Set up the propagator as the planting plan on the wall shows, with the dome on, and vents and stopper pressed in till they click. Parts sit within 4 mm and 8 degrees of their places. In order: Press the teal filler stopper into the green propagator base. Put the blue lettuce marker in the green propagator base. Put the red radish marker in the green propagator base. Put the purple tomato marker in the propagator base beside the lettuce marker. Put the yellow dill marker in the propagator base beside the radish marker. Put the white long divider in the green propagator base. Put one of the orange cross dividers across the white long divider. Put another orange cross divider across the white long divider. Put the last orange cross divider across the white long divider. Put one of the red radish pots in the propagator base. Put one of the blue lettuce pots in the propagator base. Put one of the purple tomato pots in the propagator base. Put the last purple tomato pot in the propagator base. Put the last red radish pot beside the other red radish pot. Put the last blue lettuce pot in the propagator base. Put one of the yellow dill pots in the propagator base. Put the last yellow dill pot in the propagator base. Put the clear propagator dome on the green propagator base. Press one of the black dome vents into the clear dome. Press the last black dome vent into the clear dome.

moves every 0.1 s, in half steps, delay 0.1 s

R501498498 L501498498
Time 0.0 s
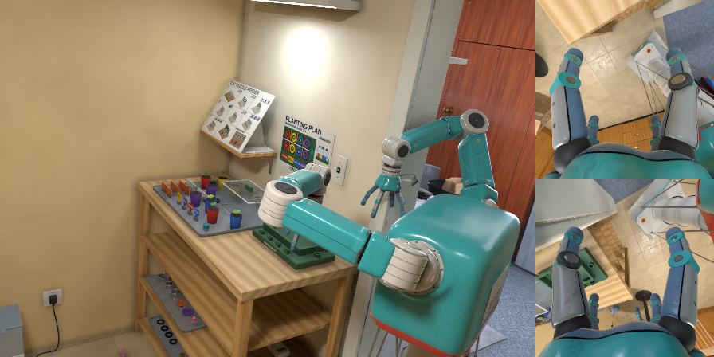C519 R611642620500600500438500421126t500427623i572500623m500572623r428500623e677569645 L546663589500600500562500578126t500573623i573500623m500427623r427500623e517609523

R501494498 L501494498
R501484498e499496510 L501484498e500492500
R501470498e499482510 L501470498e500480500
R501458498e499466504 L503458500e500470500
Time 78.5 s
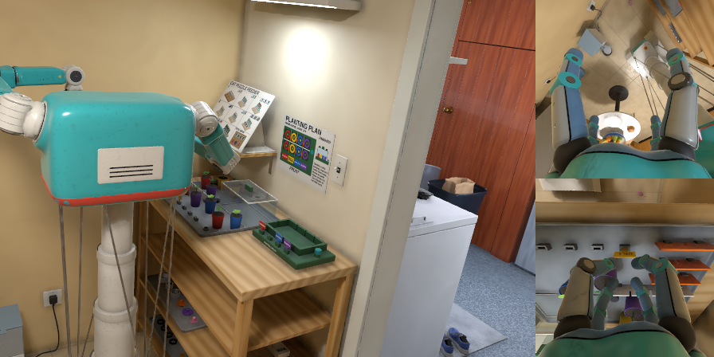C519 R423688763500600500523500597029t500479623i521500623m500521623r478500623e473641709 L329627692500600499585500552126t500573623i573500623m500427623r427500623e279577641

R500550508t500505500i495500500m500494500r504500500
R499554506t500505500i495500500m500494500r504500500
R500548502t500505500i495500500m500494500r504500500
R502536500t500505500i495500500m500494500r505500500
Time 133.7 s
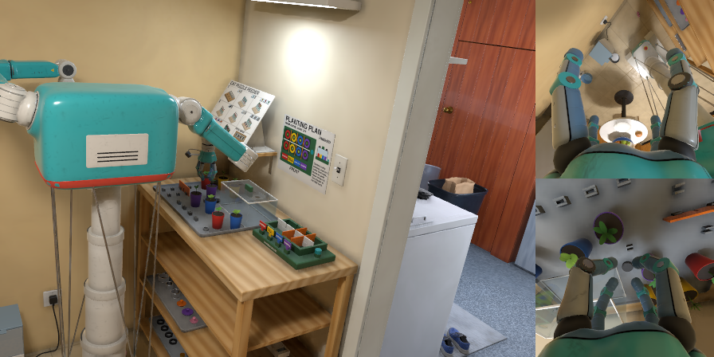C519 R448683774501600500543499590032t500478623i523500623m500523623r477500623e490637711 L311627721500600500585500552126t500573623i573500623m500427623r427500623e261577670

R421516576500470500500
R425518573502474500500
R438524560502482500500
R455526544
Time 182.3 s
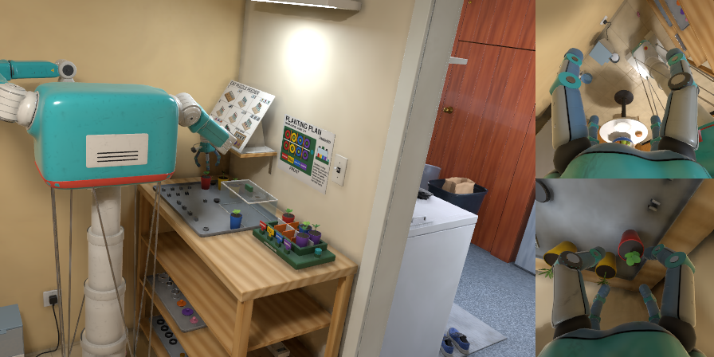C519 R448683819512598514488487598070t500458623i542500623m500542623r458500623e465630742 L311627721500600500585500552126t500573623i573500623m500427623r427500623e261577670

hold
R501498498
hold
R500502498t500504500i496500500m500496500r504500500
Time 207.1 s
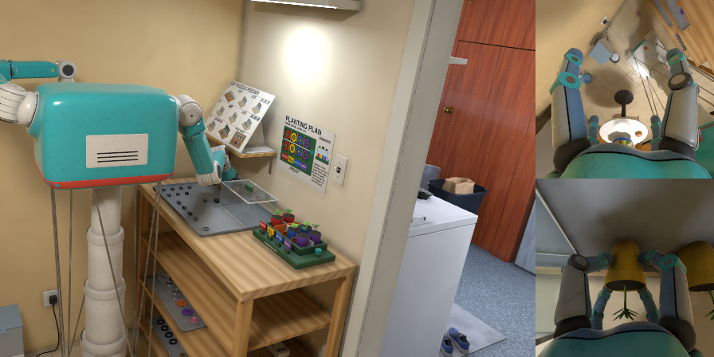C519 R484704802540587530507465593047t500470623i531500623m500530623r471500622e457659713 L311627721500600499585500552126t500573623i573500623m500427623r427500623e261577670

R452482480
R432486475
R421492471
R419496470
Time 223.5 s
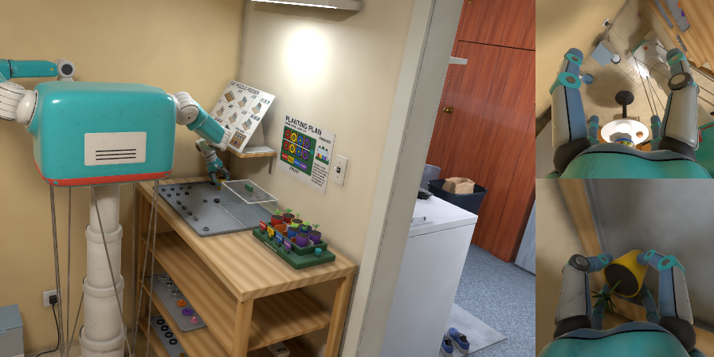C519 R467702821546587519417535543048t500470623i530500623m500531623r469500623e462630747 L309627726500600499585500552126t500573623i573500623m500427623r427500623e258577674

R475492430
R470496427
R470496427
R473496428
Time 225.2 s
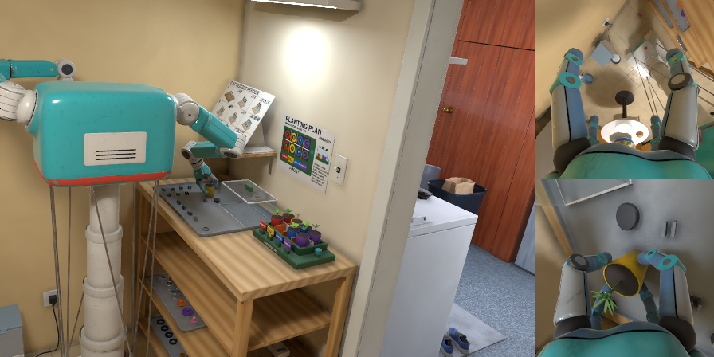C519 R455703792546587519417535543052t500468623i532500624m500533623r468500623e478632733 L309627725500600499585500552126t500573623i573500623m500427623r427500623e258577674

Rt500493500i508500500m500507500r493500500
R502494500496500507500i506500500
R502492500493500516500m500504500
R506492499491502523500
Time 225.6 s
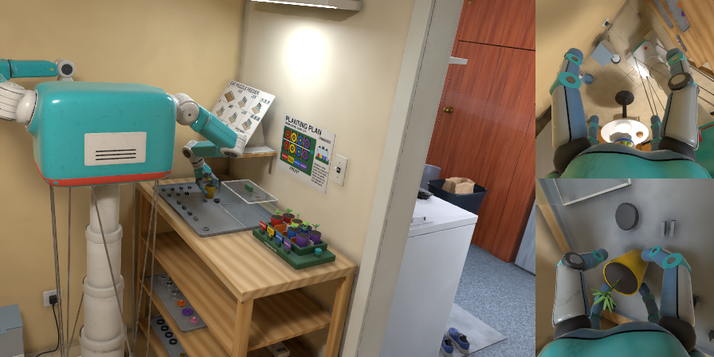C519 R455703792544588518416534542063t500462623i538500624m500538623r462500623e479632733 L309627725500600499585500552126t500573623i573500623m500427623r427500623e258577674

R506492499488500528500
R506490501487500530500
R504490501487500532500
R504490501489500531500
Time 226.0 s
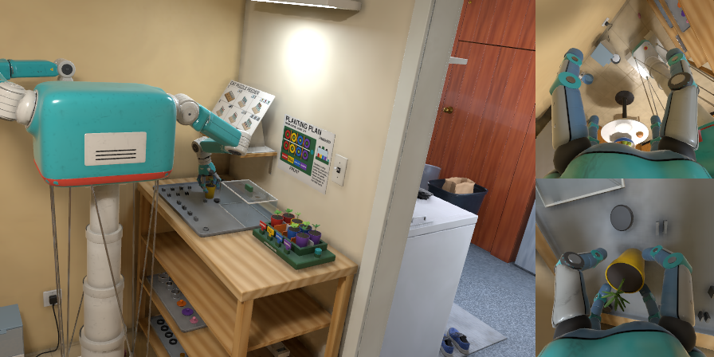C519 R456701792523597509410518540066t500460623i539500623m500540623r460500623e483629731 L309627725500600499585500552126t500573623i573500623m500427623r427500623e258577674

R506490499488500529500
R506490501490502525500
R502492501492500518500
R500496500496500511500
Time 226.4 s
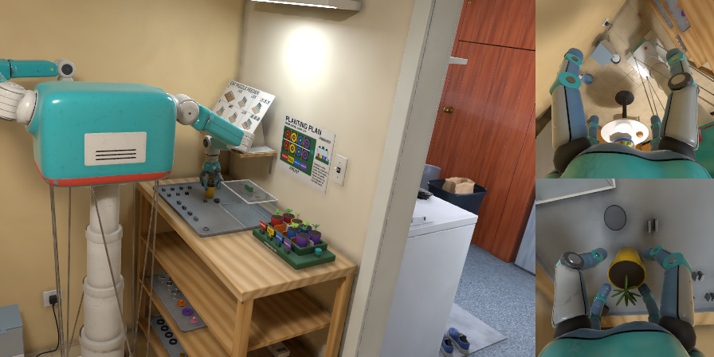C519 R456700792503600501408502540066t500460623i539500623m500540623r460500623e486626729 L309627725500600499585500552126t500573623i573500623m500427623r427500623e258577674

R501498498499500504500
R501498498
hold
R500498500t500504500i495500500m500496500r504500500
R498502500t500505500m500495500r505500500
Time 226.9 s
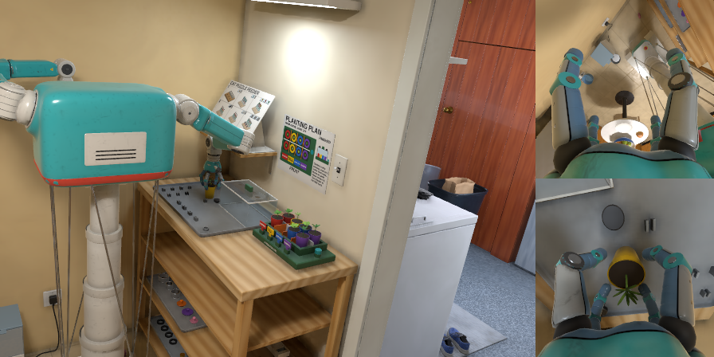C519 R456700792500600500408499539066t500460623i539500623m500540623r460500623e486626729 L309627725500600499585500552126t500573623i573500623m500427623r427500623e258577674

R496504499t500505500i494500500m500495500r505500500
R498502499t500505500i494500500m500495500r505500500
Rt500505500i494500500m500495500r505500500
Rt500505500i494500500m500495500r505500500
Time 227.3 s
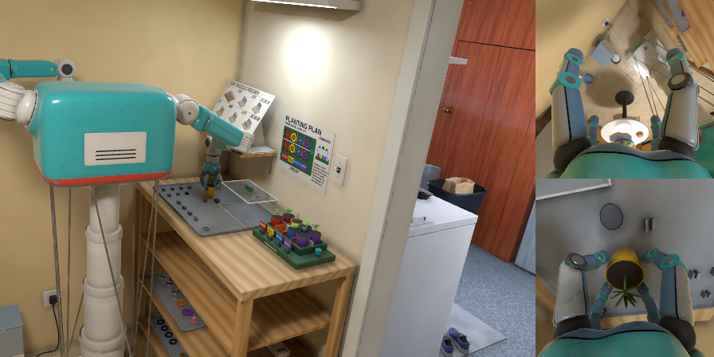C519 R455701792500600500408500539055t500466623i534500624m500535623r465500623e486627729 L309627725500600499585500552126t500573623i573500623m500427623r427500623e258577674

Rt500505500i494500500m500495500r505500500
Rt500501500i498500500m500499500r501500500
Rt500504498i493500497m500494498r506500498
R500492500t500508497i488500495m500489496r511500496
R501468498t500511496i485500494m500485495r515500495
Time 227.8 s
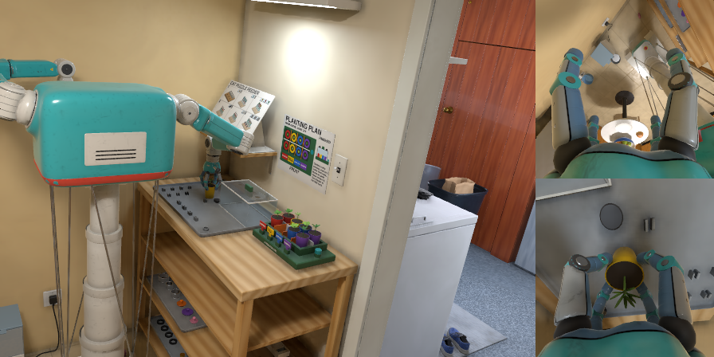C519 R455701792500600500408500539049t500469624i530500624m500531623r468500623e486627729 L309627725500600499585500552126t500573623i573500623m500427623r427500623e258577674

R504438493500502500500t500510497m500486496
R513414476500514498500m500487496
R521402460500524500500i486500496
R530404444500530500500
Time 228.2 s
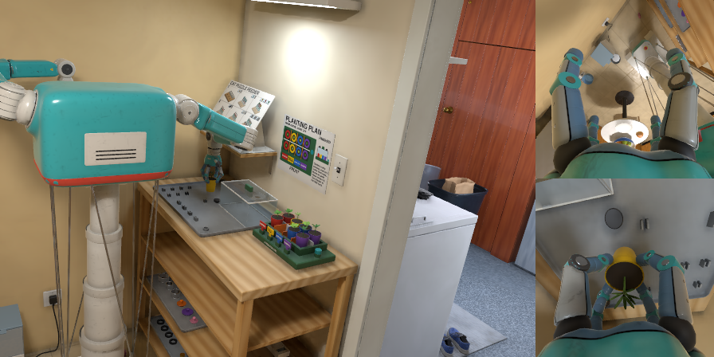C519 R456689790500600500410500543047t500470623i529500623m500530623r469500623e491620728 L309627725500600499585500552126t500573623i573500623m500427623r427500623e258577674

R535414432498532500500
R541426420498532500500
R546438415500532500500
R553452409500532500500
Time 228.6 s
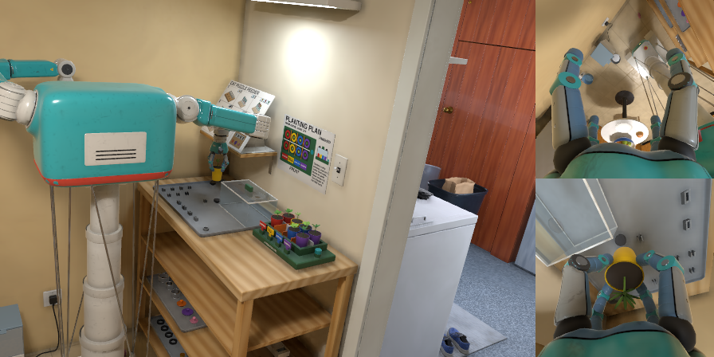C519 R463671776500600500422500563047t500470623i529500623m500530623r469500623e503604716 L309627725500600499585500552126t500573623i573500623m500427623r427500623e259577674

R558466406500532500500
R562478407500532498500e521526382
R567486408500532498500e505558373
R567494410500532500500e490564373
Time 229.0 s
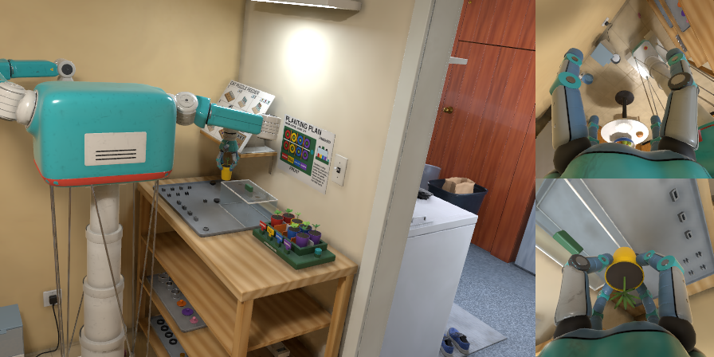C519 R473664759500600501436499577047t500470623i529500623m500530623r469500623e510602692 L309627725500600499585500552126t500573623i573500623m500427623r427500623e259577674

R569500410498530500500e479556377
R571502411498530499500e473538387
R572500413500532498500e465532395
R572498415500532498500e463518404
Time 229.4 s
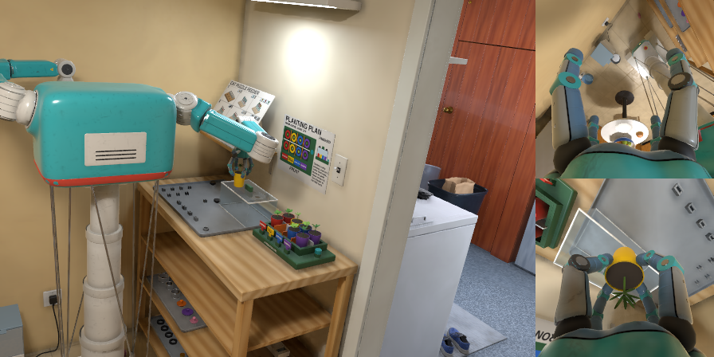C519 R490664737500600500459500591047t500470623i529500623m500530623r469500623e506614665 L309627725500600499585500552126t500573623i573500623m500427623r427500623e259577674

R575496417498530500500e461516413
R579496418498530500500e458518428
R580498419500532498500e462506437
R582498423500532498500e466508451
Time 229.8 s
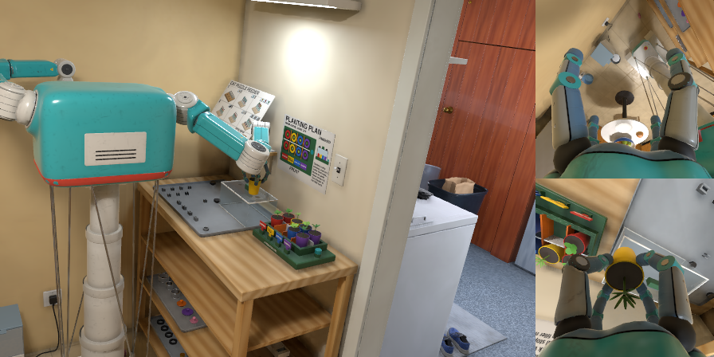C519 R507663719499600500481500598047t500470623i529500623m500530623r469500623e498619646 L309627725500600499585500552126t500573623i573500623m500427623r427500623e258577674

R583500425500530498500e469516466
R584510429500530500500e478510476
R585522433498530500500e488502484
R579540442498528499500e490520500
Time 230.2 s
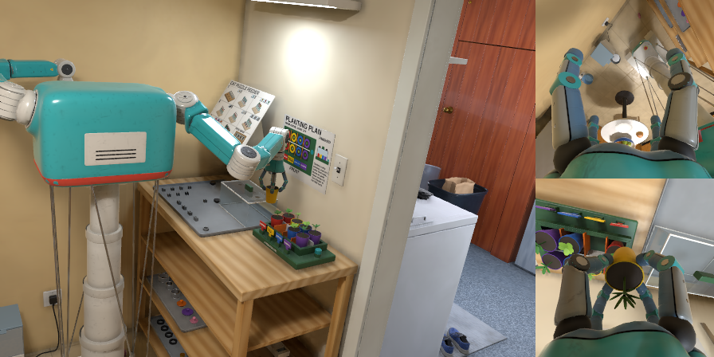C519 R525665702500600501505500600047t500470623i529500623m500530623r469500623e491620638 L309627725500600499585500552126t500573623i573500623m500427623r427500623e258577674

R567558455500524498500e487540513
R541564474e487538515
R518556490e491526512
R505532497
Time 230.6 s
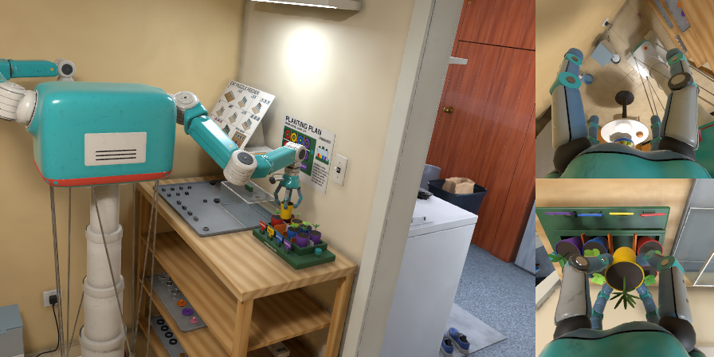C519 R539676692500600500521500598047t500470623i529500623m500530623r469500623e489626639 L309627725500600500585500552126t500573623i573500623m500427623r427500623e258577674

hold
hold
hold
hold
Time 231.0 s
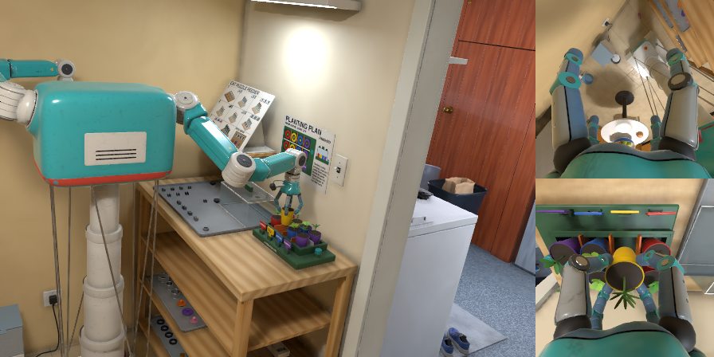C519 R540681692500600500521500598047t500470623i529500623m500530623r469500623e488628640 L309627725500600500585500552126t500573623i573500623m500427623r427500623e258577674

hold
R499498502
hold
hold
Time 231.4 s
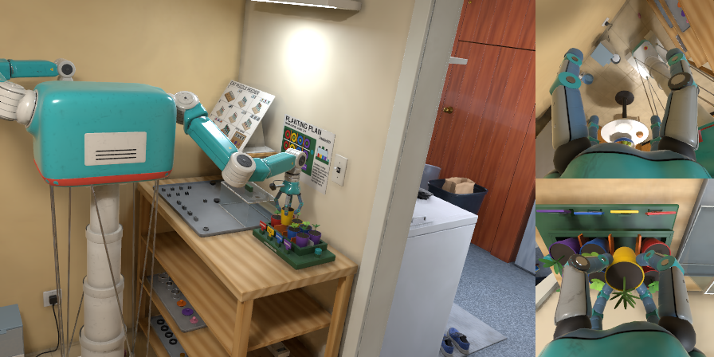C519 R540681692500600500521500598047t500470623i529500623m500530623r469500623e488628640 L309627725500600499585500552126t500573623i573500623m500427623r427500623e258577674

R500496500
hold
R500500498
R499518496
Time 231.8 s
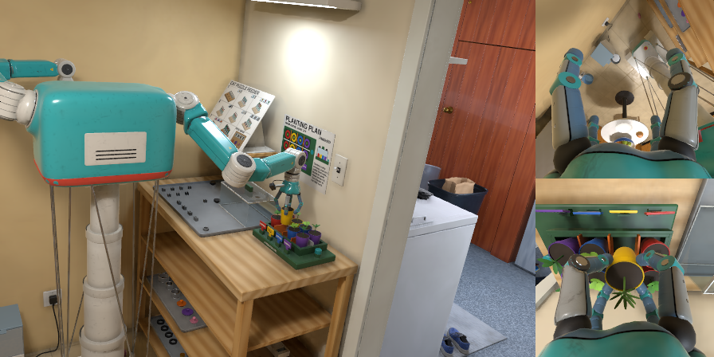C519 R540680692500600500521500598047t500470623i529500623m500530623r469500623e488628640 L309627725500600499585500552126t500573623i573500623m500427623r427500623e258577674

R499538496502502501500
R500548498
R500552500
R500546500
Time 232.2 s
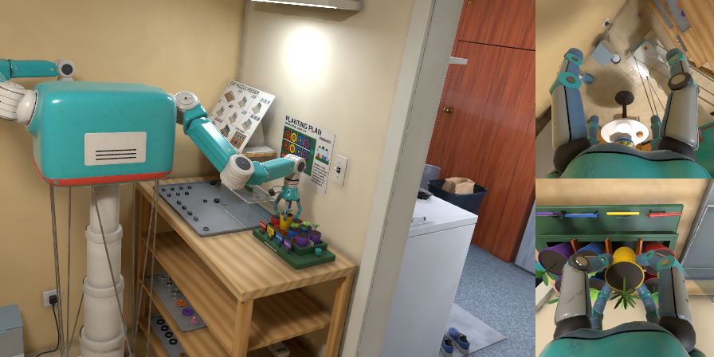C519 R540688692500600501522499598047t500470623i529500623m500530623r469500623e487631641 L309627725500600499585500552126t500573623i573500623m500427623r427500623e258577674

R500536500
R500518500
hold
hold
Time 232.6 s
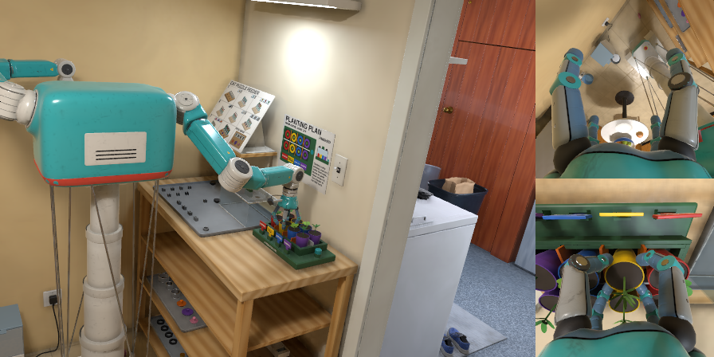C519 R540696692500600501522499598047t500470623i529500623m500530623r469500623e486634643 L309627725500600499585500552126t500573623i573500623m500427623r427500623e258577674

R500500498t500505499i493500498m500493498r507500498
R500502498t500499500i499500500m500499500r501500500
Rt500498500i501500500m500501500r499500500
R500500498t500497500i503500500m500503500r497500500
Rt500497500i504500500m500504500r496500500
R500492500t500494500i508500500m500506500r494500500
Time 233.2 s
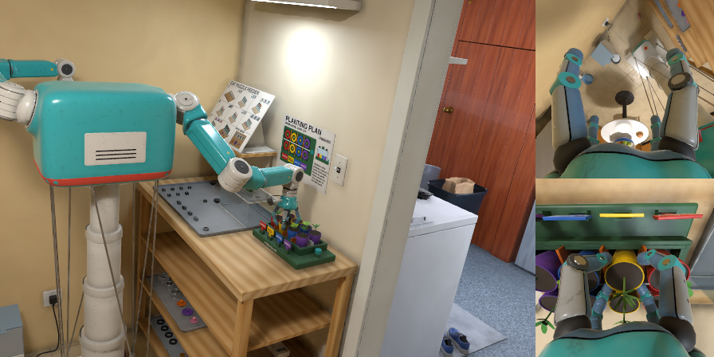C519 R539696692500600501522499598052t500467623i531500623m500533623r467500623e485634643 L309627725500600499585500552126t500573623i573500623m500427623r427500623e258577674

R500470500i506500500r496500500
R500446502
R502422508
R500408516
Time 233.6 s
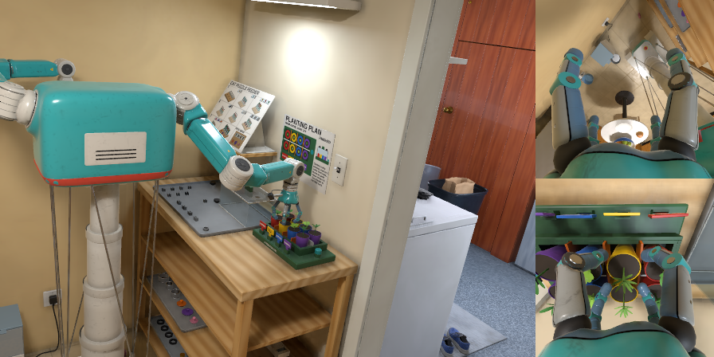C519 R539688692500600501522499598062t500462623i538500623m500537623r463500623e486632641 L309627725500600499585500552126t500573623i573500623m500427623r427500623e258577674

R485418541500500500500
R470438565e521498526
R455462579500502500500
R444484583
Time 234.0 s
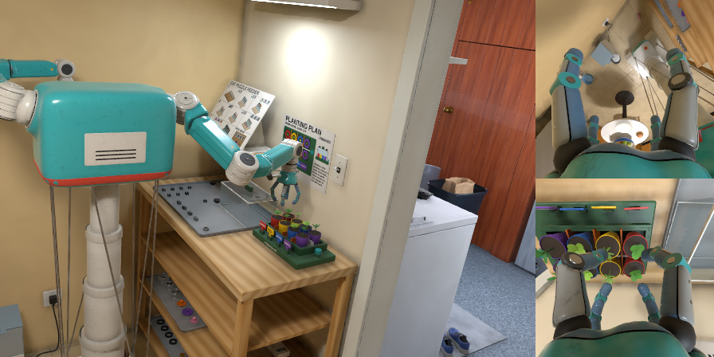C519 R535672703500600501522499598062t500462623i538500623m500538623r462500623e491627643 L309627725500600500585500552126t500573623i573500623m500427623r427500623e258577674

R440494584
R440496584
R440496584e519510553
R440492584500502500500e525496554
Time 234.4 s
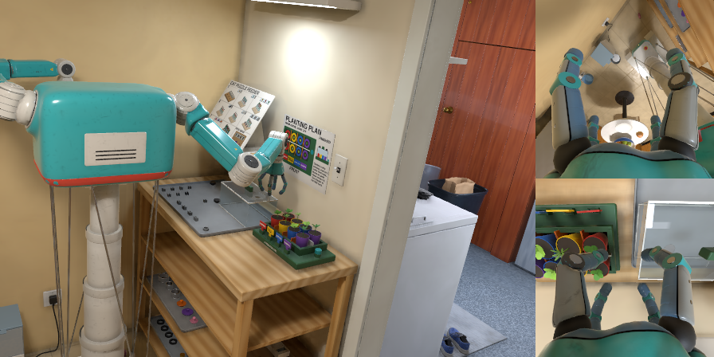C519 R521671721500600501523499597062t500462623i538500623m500538623r462500623e493631653 L309627725500600500585500552126t500573623i573500623m500427623r427500623e258577674

R442488584e528486559
R442486584e531478562
R442484584e533472568
R445486579e529468569
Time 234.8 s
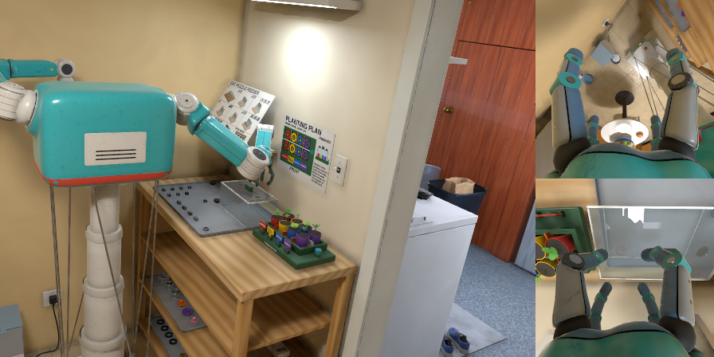C519 R508669739500600500524500597062t500462623i538500623m500538623r462500623e500629666 L309627725500600500585500552126t500573623i573500623m500427623r427500623e258577674

R455498562e520474557
R467510543e510488541
R482508521e501502522
hold
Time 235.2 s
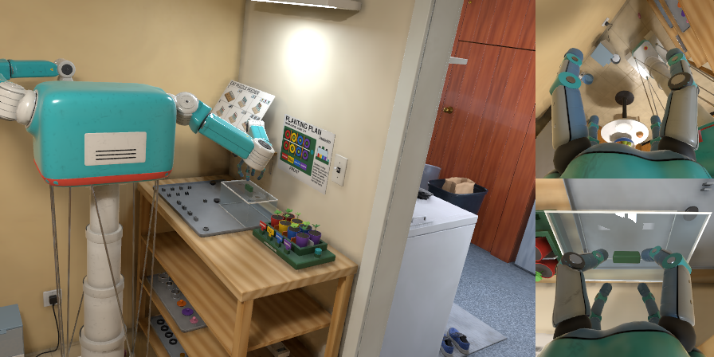C519 R499669752500600500524500597062t500462623i538500623m500538623r462500623e504624678 L309627725500600499585500552126t500573623i573500623m500427623r427500623e258577674

hold
hold
hold
hold
hold
